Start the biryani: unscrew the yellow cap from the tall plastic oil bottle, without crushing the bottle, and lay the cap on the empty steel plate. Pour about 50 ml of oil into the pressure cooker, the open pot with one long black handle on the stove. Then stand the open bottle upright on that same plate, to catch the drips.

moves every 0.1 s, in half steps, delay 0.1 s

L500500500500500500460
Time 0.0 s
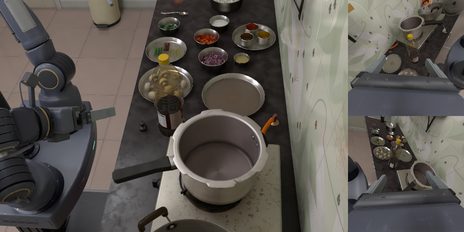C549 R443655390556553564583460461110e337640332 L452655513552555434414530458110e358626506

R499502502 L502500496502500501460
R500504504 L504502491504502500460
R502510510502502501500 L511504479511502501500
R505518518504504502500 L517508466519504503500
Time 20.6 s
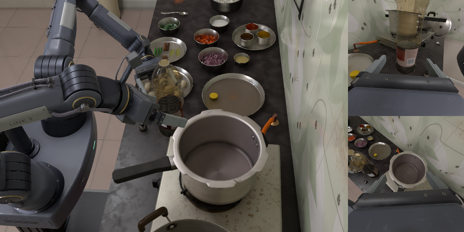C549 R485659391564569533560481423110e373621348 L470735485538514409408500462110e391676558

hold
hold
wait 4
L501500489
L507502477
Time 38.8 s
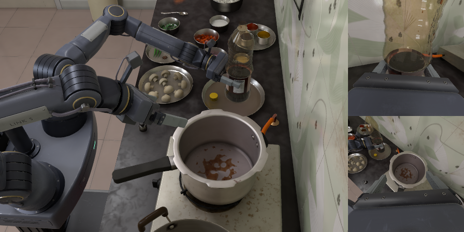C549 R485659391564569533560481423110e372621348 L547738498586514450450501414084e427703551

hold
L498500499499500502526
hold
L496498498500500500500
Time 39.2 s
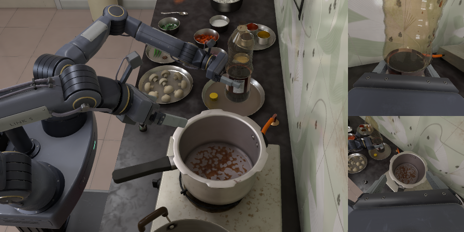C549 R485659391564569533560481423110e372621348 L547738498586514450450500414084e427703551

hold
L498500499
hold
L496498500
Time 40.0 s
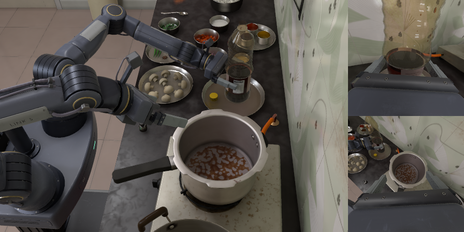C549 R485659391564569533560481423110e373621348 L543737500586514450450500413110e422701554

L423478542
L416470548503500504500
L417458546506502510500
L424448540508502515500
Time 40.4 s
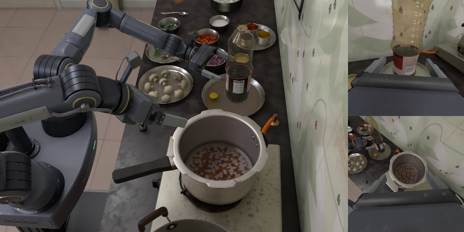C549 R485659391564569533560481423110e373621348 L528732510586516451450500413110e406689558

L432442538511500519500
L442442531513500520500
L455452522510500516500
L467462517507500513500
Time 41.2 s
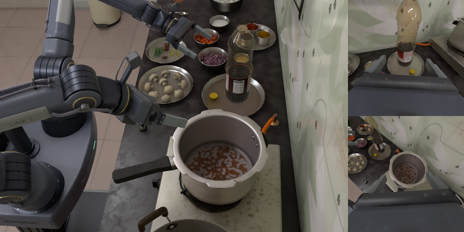C549 R485659391564569533560481423110e373621348 L510716519580538453449500414110e397652546

hold
hold
hold
hold
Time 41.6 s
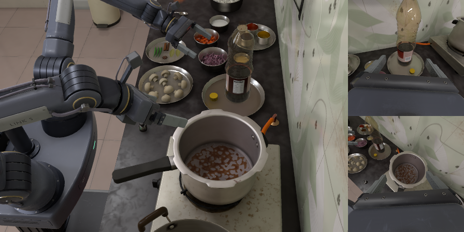C549 R485659391564569533560481423110e373621348 L510716520580538453449500414110e397652546

hold
hold
hold
hold
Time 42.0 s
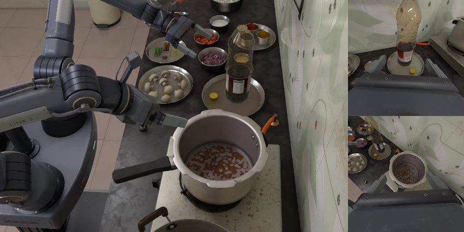C549 R485659391564569533560481423110e373621348 L510716520580538453449500414110e397652546

hold
hold
hold
hold
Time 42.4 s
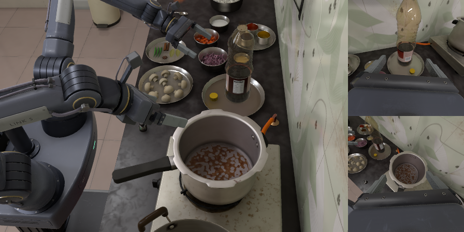C549 R485659391564569533560481423110e373621348 L510716520580538453449500414110e397652546

hold
hold
hold
hold
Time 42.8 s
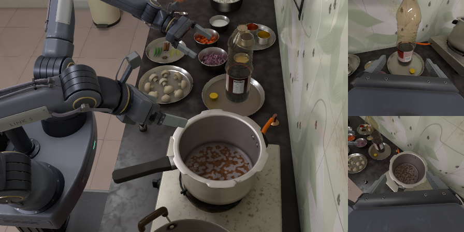C549 R485659391564569533560481423110e373621348 L510716520580538453449500414110e397652546

hold
hold
hold
hold
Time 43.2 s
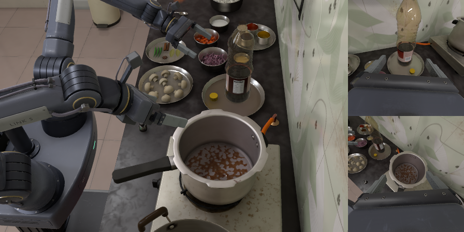C549 R485659391564569533560481423110e373621348 L510716520580538453449500414110e397652546

done
